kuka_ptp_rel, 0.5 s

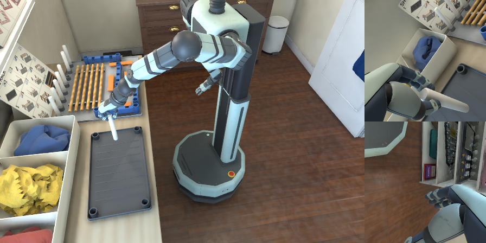R joints -10 3 4 29 35 63 6, -98 -346 558, -15 -52 -84, 96 12 -25, 81, tips 13 -10 103, 18 89 104, 3 90 105, -11 90 102. L joints 126 21 29 97 17 2 -35, 585 147 1031, 1 0 -100, -94 35 -1, 14, tips 13 -26 105, 20 -52 106, 6 -52 105, -9 -36 47. Torso joints 824. Base. Camera 588 979 1854, -24 -63 -74, -93 37 0

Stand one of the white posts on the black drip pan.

R: PTP_REL {A1 -0.07, A2 -0.05, A3 0.15, A4 -0.06, A5 0.13, A6 0.09, A7 -0.03}
L: PTP_REL {A1 0.14, A2 0.24, A3 -0.09, A4 0.26, A5 -0.09, A6 0.10, A7 -0.11}
L: GRIP(0.3)
SET_base({forward -18.3, left 11.1, turn_left 3.28})
